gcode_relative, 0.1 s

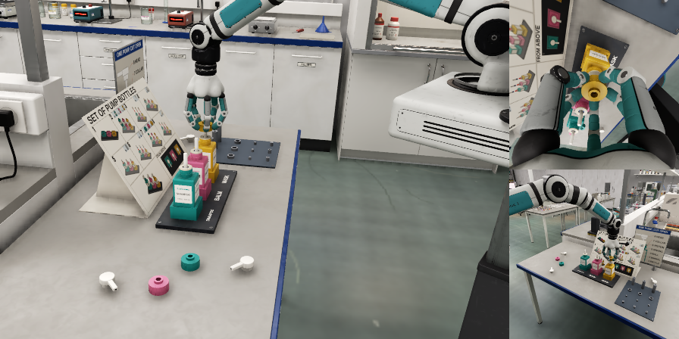R 752 116 178, 1 1 -100, -100 6 -1, 35, tips 0 -25 146, 25 -8 146, 15 21 146, -15 20 146, -24 -8 146. Base. Camera -166 1035 633, 56 -71 -42, -77 -63 4

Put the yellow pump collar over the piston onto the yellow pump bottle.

G91 G1 X0.0 Y-0.2 Z-2.6 A0.0 B0.0 C0.0 S20.0
